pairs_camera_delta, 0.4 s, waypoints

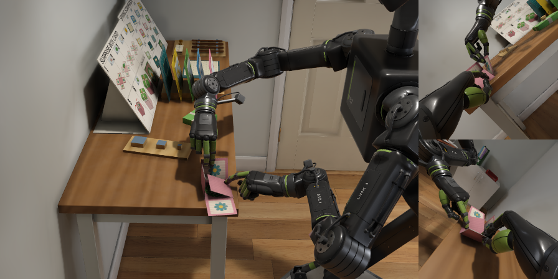R -1 63 1368, -3 96 26, -1 26 -96, 0, tips 15 40 124, 24 50 126, 7 53 125, -10 43 56, -22 42 51. L 96 166 1357, -53 63 57, 80 60 9, 0, tips 33 -78 95, 29 -109 121, 5 -40 64, -10 -38 58, -22 -37 55. Base. Camera 1626, 2 -85 -52

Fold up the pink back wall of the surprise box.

R: position x=+0 y=+3 z=+0 rotation rx=+0.8 ry=+0.3 rz=+0.2 thumb thumb_x=+4 thumb_y=+18 thumb_z=-7 index index_x=-2 index_y=-5 index_z=-2 middle middle_x=-1 middle_y=-7 middle_z=-4 ring ring_x=+0 ring_y=+0 ring_z=+0 little little_x=+1 little_y=+0 little_z=+0 | L: position x=+9 y=-19 z=-10 rotation rx=-0.5 ry=+0.4 rz=-0.8 thumb thumb_x=+0 thumb_y=+0 thumb_z=+0 index index_x=-2 index_y=+11 index_z=+3 middle middle_x=+0 middle_y=+0 middle_z=+0 ring ring_x=+0 ring_y=+0 ring_z=+0 little little_x=+1 little_y=+0 little_z=+0 | base forward=+0 left=+0 turn_left=+0.0
